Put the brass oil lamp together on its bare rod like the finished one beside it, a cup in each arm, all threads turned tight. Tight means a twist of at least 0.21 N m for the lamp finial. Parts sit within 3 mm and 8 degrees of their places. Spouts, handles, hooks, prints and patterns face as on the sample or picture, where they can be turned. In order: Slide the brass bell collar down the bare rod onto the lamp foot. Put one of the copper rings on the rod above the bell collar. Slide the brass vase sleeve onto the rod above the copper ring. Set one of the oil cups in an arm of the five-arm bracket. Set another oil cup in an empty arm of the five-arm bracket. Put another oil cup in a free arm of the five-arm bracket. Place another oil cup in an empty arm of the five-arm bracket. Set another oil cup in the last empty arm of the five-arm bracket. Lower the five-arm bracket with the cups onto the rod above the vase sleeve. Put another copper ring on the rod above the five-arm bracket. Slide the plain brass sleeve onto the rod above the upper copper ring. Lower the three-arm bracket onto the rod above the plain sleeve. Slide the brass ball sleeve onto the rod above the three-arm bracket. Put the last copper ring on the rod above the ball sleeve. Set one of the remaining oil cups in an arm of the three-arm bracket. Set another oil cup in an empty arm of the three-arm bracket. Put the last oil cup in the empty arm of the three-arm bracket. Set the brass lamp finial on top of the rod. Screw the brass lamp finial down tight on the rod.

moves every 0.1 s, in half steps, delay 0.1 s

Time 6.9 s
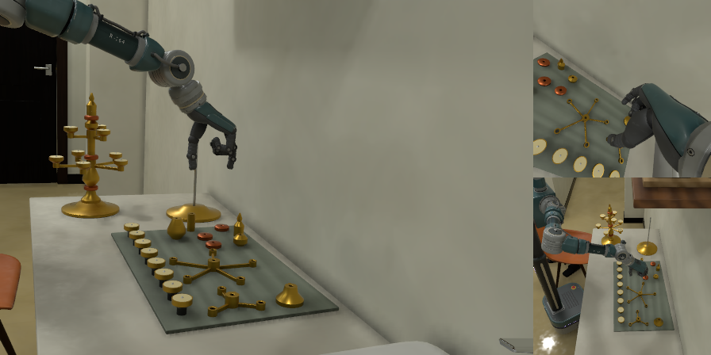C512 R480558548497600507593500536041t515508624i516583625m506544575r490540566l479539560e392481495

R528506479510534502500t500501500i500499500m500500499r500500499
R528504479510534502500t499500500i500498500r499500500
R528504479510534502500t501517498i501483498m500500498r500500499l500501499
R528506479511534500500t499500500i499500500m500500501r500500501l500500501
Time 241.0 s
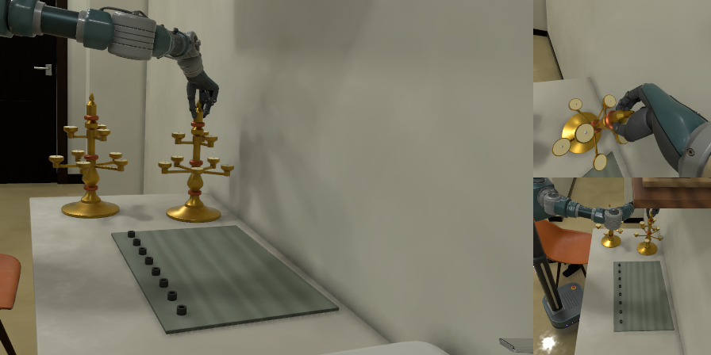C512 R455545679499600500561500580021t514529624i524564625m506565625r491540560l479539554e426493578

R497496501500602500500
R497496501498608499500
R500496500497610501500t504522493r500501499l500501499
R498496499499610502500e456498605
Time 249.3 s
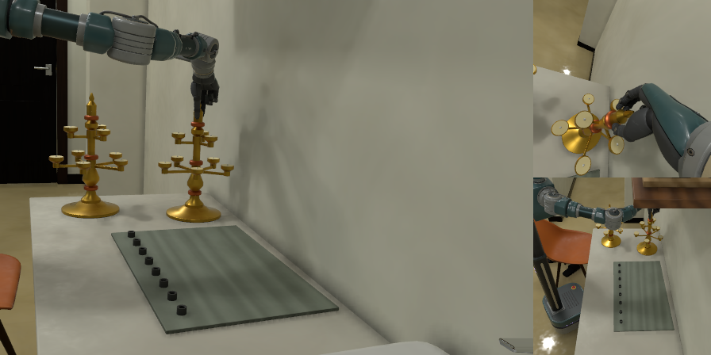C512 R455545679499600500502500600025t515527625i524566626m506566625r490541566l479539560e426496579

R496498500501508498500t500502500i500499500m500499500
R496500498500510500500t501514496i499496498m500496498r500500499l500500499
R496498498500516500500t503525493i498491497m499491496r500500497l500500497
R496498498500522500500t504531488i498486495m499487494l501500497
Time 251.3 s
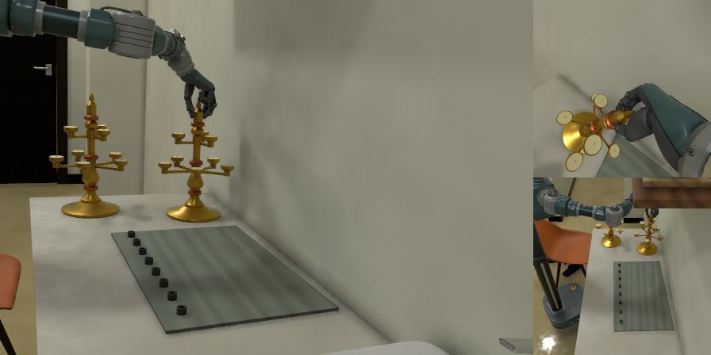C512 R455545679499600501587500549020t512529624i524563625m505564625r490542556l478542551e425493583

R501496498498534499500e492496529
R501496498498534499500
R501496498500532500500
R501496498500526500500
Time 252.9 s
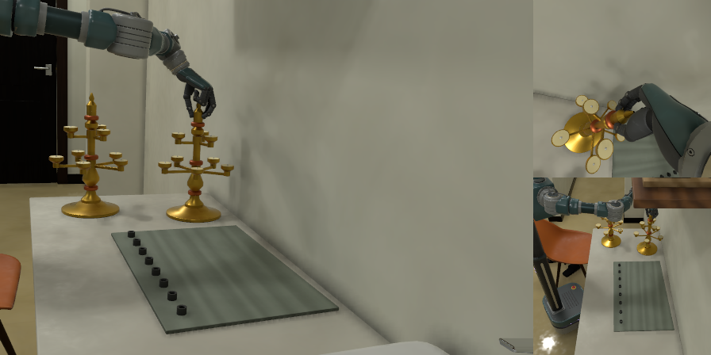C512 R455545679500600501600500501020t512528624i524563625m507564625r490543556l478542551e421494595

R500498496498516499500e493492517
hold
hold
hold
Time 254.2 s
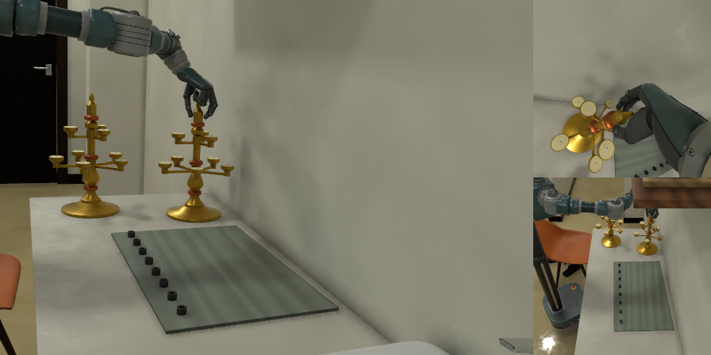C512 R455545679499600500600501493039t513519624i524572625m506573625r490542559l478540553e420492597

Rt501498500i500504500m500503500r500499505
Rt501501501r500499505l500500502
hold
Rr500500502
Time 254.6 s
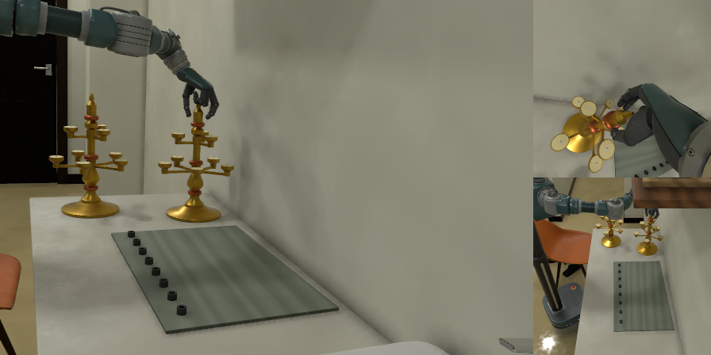C512 R455545679499600500600501494044t515517624i524576625m506576625r490540564l478540557e420492597

Rr500500502l500500502
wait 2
R496498498500502500500t500506500i500495500m500495500l501499501
R496498498500504500500
R496498498500506500500t500506500i500495500m500495500
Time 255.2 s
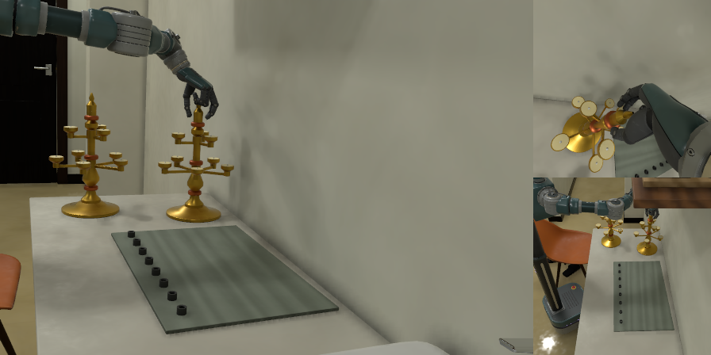C512 R455545679499600500600501492036t515521625i524572625m506572625r490540566l479539559e420492597

R496500498501508498500t500505500i500495500m500495500
R496500498501508498500t500505500i500495500m500495500
R496498498500506500500t500505500i500495500m500495500
R496498498500506500500t500500499i500495500m500495500
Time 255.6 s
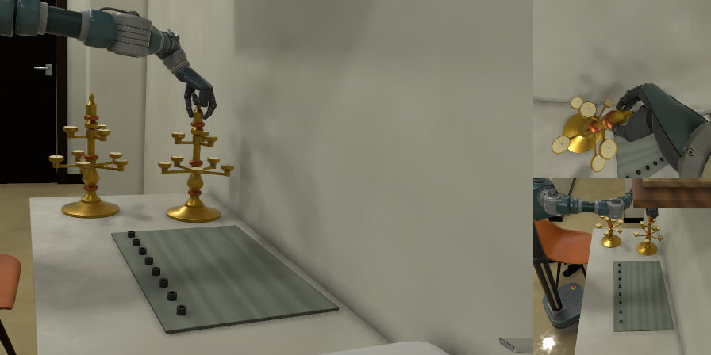C512 R455545679499600501599501487026t515526625i524566625m506566625r490540566l479539559e420493598

R498498499500508500500i500495500m500495500
R498498499500512500500i499500500m500497500
R496498498500516500500t501515497i499497499m500497498r500500499l500500499
R494498498500522500500t503526493i498492497m499493496r500500497l500500498
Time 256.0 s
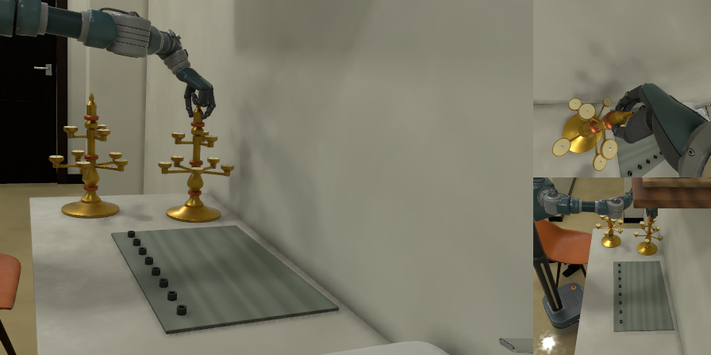C512 R455545679499600501598501478024t515525624i524564625m506563625r490540566l479539559e418493601

R496498498500528500500t503529491i498489496m499490495l501500497
R499498497498530499500t504528491i498487496m499488495r500500497l501501497
R499498497498532499500t506529489i498486495m500486494r500500497
R499498497500532500500r500500497l501501498
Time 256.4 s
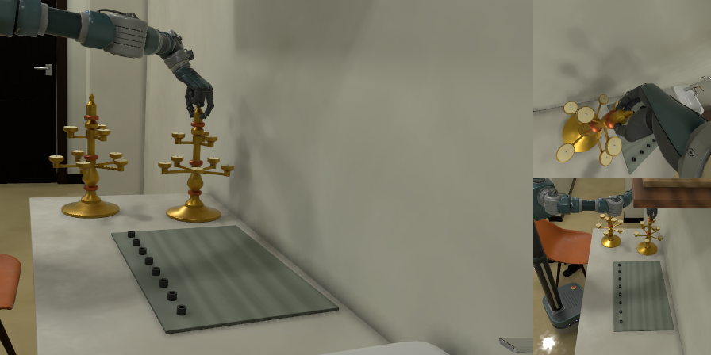C512 R455545679499600500591501458020t511528624i524563625m506564625r490540562l479540556e415493607

R497498497500532500500t508530489r500500497l500500498
R497498497500532500500t510529489r500500497l500500498
R497498497500530500500
R497498497500522500500t513529489r500501497l500501498
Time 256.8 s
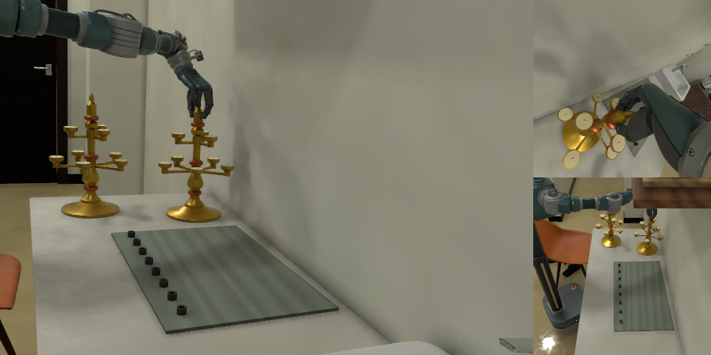C512 R455545679499600501579501438019t508529624i524562625m507564625r490540559l479540553e410493614

R498498495498512499500
R498498495500506500500t515530489
R497498497500506500500
R497498497500506500500t516530489r499501499l500501499
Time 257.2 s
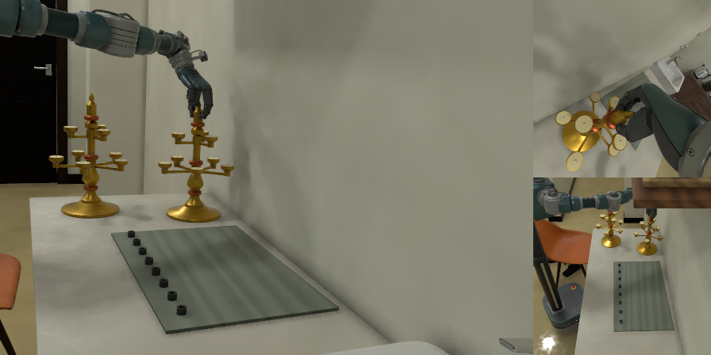C512 R455545679499600501575501434019t508529624i524562625m507564625r490541557l478541552e408493616

R497498497500506500500
Rt517530488r500502499
hold
hold
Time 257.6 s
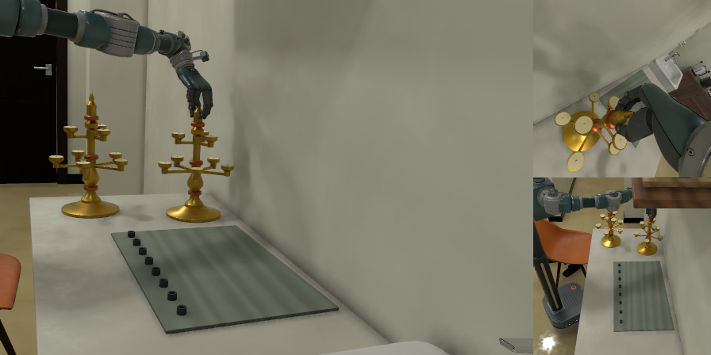C512 R455545679499600501573501432019t509529624i525562625m507563625r490542556l478542551e407493617

Rt509516496i498494498m499493497
R499496497t499500500i500499500m500499500r500499500
Rt500499500i500501500m500501500
R497492497t500499500i500502500m500502500
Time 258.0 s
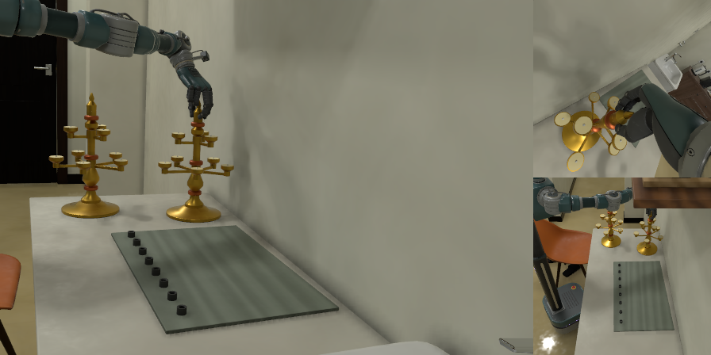C512 R455545679499600501573501432023t508525624i525562625m507564625r490542556l478542551e407493617

R494484498t501500500i500503500m500503500
R494474498t501499500i500503500m500503500
R496466498t504494499i500509500m500508500r500498502l500499503
R496462498t506491499i500510500m500509500r500499506
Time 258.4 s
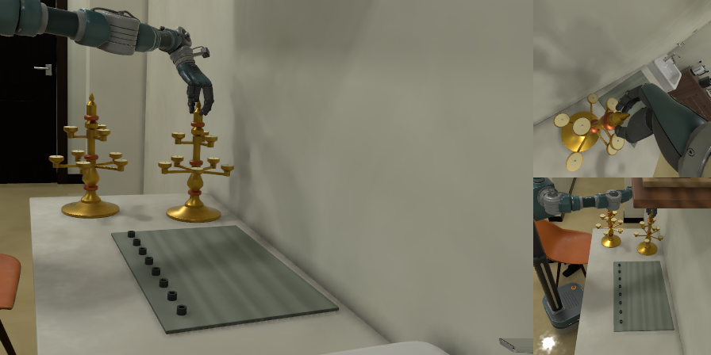C512 R456540679499600501573501431030t509523624i525567625m507568625r490541557l478542551e408491617

R494460500t505494500r500500505l501498506
R497458497i499504500r500500504l500499503
R506452492t501501501i499501501l500500503e500470504
R516450483r500500502l500500502
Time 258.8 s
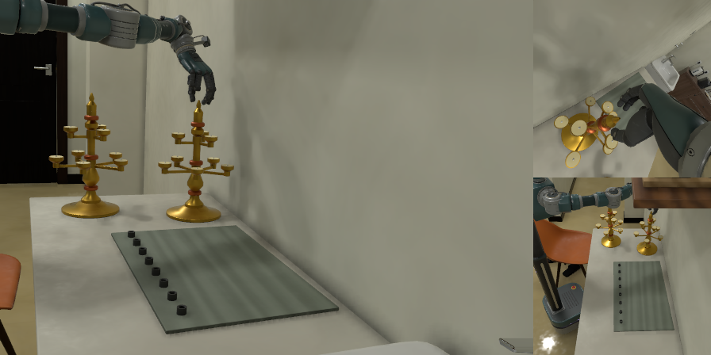C512 R456533679499600501573501432044t514517624i524575625m507575625r490540562l478540556e408488617

R529460467t501501500r500500502
R540478452
R546500437r500500502l500500501
R547520424
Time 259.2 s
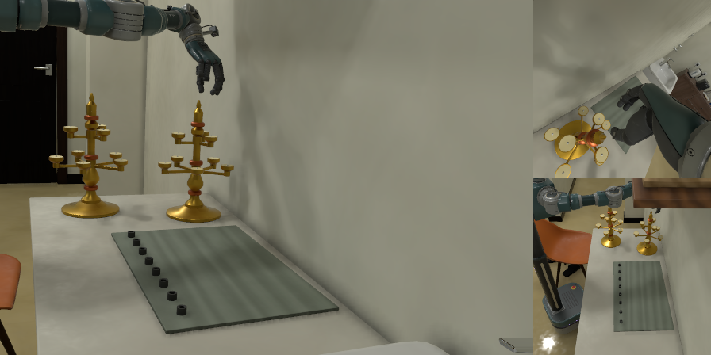C512 R465527669499600501573501431043t515518624i524575626m507575625r490540564l478540558e415484608

R541536417
R530546417l501499501e538522420
R521554418499502497500
R514556419
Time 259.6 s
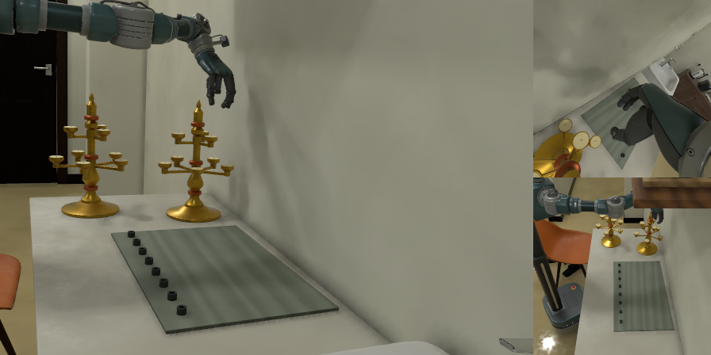C512 R473537651500600500573501431043t515518624i524575626m507575625r490540565l479539560e423489590

R505552426500500500500
R499546435
R494534452
R493522471
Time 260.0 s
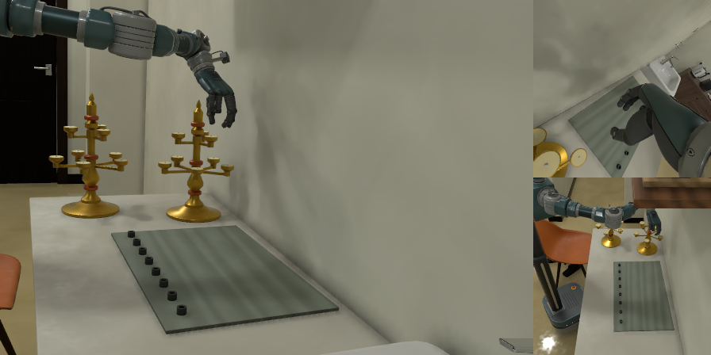C512 R474547637500600501573501431043t515518624i524575626m507575625r491540566l479539560e427494576

R493510486
hold
hold
hold
hold
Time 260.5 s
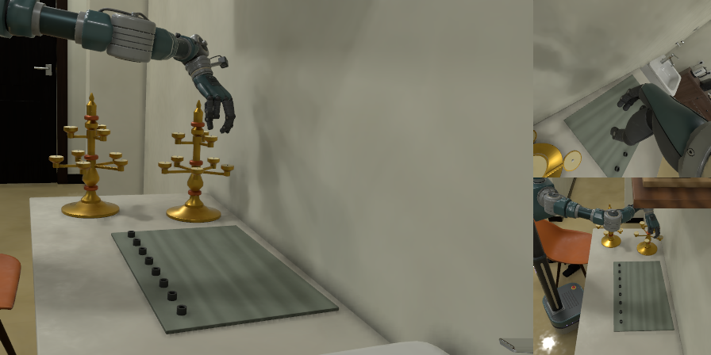C512 R473548635499600500573501431043t515518624i524575626m507575625r491540566l479539560e427495574

R497496501
hold
hold
hold
hold
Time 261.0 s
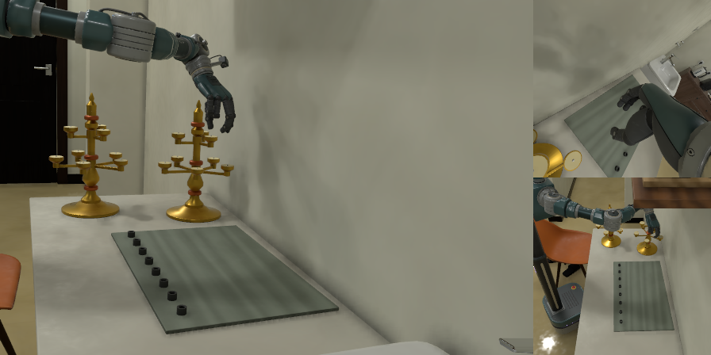C512 R473548635499600500573501431043t515518624i524575626m507575625r491540566l479539560e427495574

hold
hold
hold
hold
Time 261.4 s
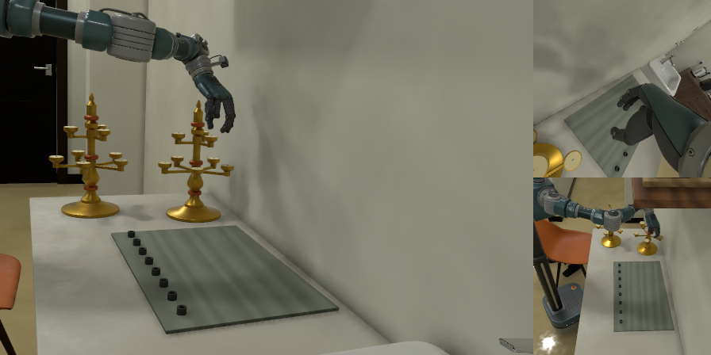C512 R473548635499600500573501431043t515518624i524575626m507575625r491540566l479539560e427495574

hold
hold
hold
hold
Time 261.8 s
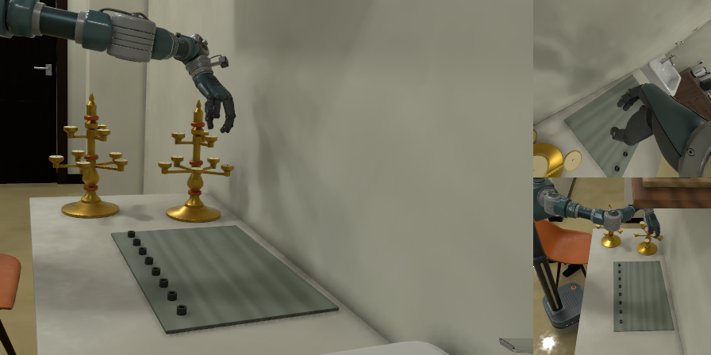C512 R473548635499600500573501431043t515518624i524575626m507575625r491540566l479539560e427495574

done
